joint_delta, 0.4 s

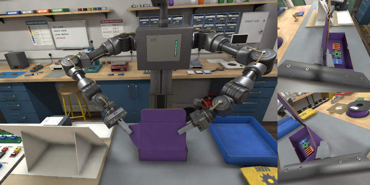R joints 72 53 -100 102 -10 -1 72, 600 -187 159, 49 71 -51, 83 -56 1, 0. L joints 83 33 -108 88 -16 19 51, 601 53 171, 13 -82 -55, -96 4 -28, 7. Torso joints 890. Base. Camera 1164 -74 673, -88 -9 -47, -7 100 -5

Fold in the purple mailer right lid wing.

R486474489548522431503500 L500498500500499499502493
